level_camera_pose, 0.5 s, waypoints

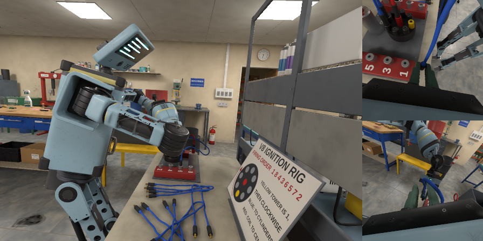R -145 159 1085, -19 36 91, 83 -44 35, 22. L -122 353 1193, 2 75 -66, -99 8 7, 13. Base. Camera 455, 1 16 99, 100 -5 0
R464540521481536591583456535022 L470588548502575434401508507013 B500500500

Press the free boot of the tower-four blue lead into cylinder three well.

R474530497505572569590467529023 L470587548502575434401508506000
